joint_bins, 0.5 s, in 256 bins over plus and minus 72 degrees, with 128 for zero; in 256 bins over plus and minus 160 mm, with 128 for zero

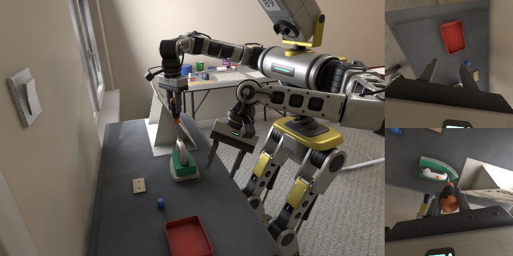R joints 107 25 -97 80 -75 93 36, 499 -109 242, -1 0 -100, 32 -95 0, 33. L joints 93 55 -88 109 73 -80 -71, 507 240 191, 41 2 -91, 74 -59 32, 54. Torso joints 400. Base. Camera 783 717 574, -35 -83 -43, -91 41 -4

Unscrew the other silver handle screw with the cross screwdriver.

123 129 136 129 123 132 32 1 128 128 128 128 128 128 128 125 128 128 128 128
